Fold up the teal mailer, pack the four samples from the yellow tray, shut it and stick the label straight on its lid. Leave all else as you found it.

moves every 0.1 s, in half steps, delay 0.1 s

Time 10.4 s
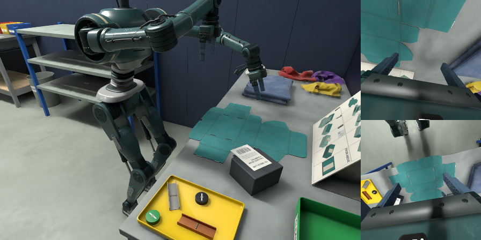C531 R531560485500600500545500589110e487529429 L601610493533593482547500588110e549549569

hold
L500500500
R499502504504502501500
R500506512509504502500
R500508520515504505500e500504498
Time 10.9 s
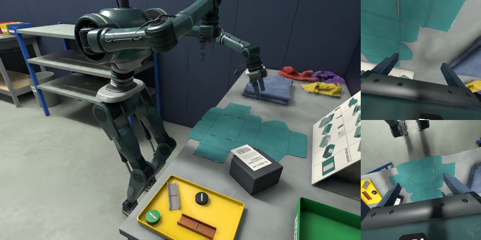C531 R531560486499600502546499589110e487530429 L601610493533593482547500588110e549549569

R499510529521506506500e494504491
R498508533528512507500e496508491
R497508541534514510500e494514487
R500504547539518513500e496514491
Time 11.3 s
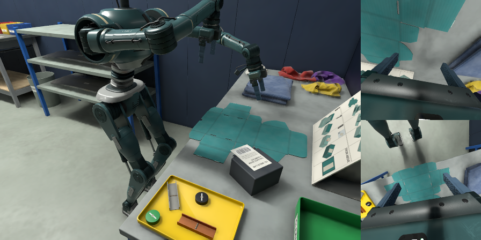C531 R530562492495598519552487584110e486531427 L601610493533593482547500588110e549549569

R503500552544522516500e491518485 L500500500
R506490556550528519500e491520483
R510482557555532522500e491522483
R520472553558538526500e491526483 Le500500500
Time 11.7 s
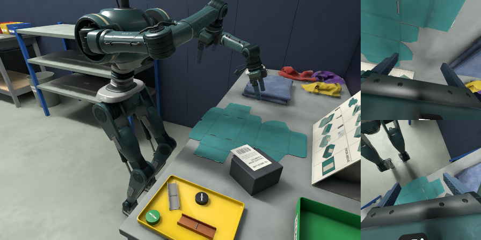C531 R531561504489585552569469566110e484535424 L601610493533593482547500588110e549549569

R531462549560542530500e489526482
R546452538563548535500e489528484
R561444521566554541500e487532482
R578442502569558544500e484532481
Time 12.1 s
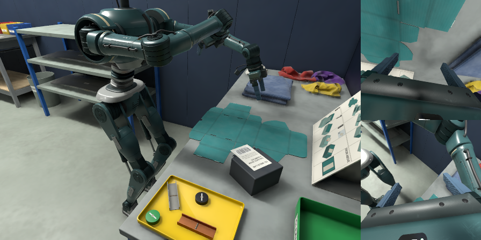C531 R539552513495551586592469524110e482541421 L601610493533593482547500588110e549549569

R593446477570564550500e482532479
R609456452571568554500e480534479
R620472421572570558500e480536481
R627492393571572564500e478532482
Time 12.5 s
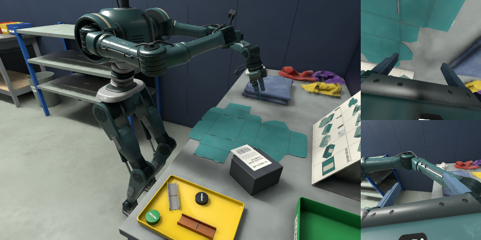C531 R559542507529508596595508471110e478547417 L601610493533593482547500588110e549549569

R626518367571574568500e478530482
R615546351572574570500e479530484
R599572340573574574500
R576592338575574576500
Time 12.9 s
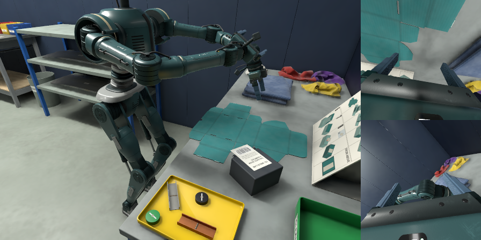C531 R585547479575492566551571451110e474553413 L601610493533593482547500588110e549549569

R553604344576572571500
R529610356578570569500
R507610371579570565500
R486604391580570559500e495510497
